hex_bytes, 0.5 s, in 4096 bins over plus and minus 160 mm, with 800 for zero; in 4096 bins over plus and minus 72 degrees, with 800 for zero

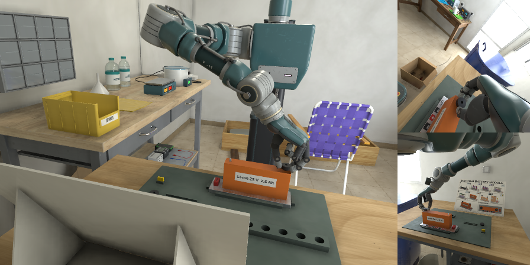R 242 314 626, -1 100 0, 97 1 -24, 18, tips 14 29 124, 24 61 125, 6 61 126, -10 43 56, -22 42 51. Base. Camera 1250, 1 35 94, 100 -4 0

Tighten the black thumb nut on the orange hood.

80A8008007FD7FCA56F868097D9815800800800800800800800800800800800800800800800
